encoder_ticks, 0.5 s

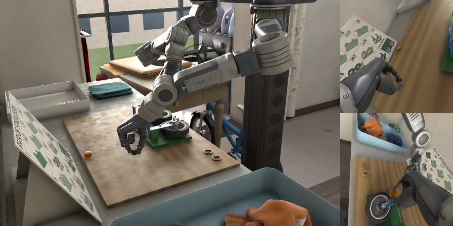R joints 10 60 -76 106 41 -79 36, 390 104 167, 0 0 -100, 64 77 0, 10, tips 15 28 124, 15 62 125, 7 44 63, -10 41 57, -21 41 51. L joints 47 81 -108 73 99 -35 -20, 593 208 75, 1 1 -100, -77 64 0, 5, tips 15 -32 124, 16 -60 125, 6 -44 66, -10 -42 58, -22 -41 53. Torso joints 600. Base. Camera 876 1076 555, -40 -84 -37, -90 44 -3
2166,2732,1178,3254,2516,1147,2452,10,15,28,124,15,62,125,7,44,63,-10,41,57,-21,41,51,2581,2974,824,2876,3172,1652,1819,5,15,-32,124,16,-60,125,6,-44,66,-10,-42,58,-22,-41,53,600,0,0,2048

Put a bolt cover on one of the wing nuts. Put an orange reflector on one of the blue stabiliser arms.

2488,2695,1156,3223,2834,1240,1866,0,16,40,121,17,52,122,7,45,63,-10,43,55,-21,41,51,2629,3089,751,3249,2813,1687,2357,0,17,-43,121,18,-48,122,6,-45,64,-10,-43,56,-22,-42,52,600,0,0,2048
